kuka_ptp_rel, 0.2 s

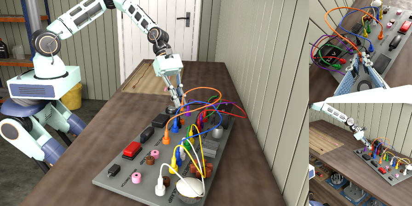R joints -39 56 -64 103 30 21 36, 619 -207 96, 34 -60 -73, -87 -49 0, 10. Torso joints 266. Base. Camera 600 -1015 446, -8 91 -40, 100 9 0

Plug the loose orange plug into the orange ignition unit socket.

PTP_REL {A1 0.44, A2 0.50, A3 0.78, A4 0.17, A5 0.32, A6 -0.87, A7 0.09}
GRIP(0.0)
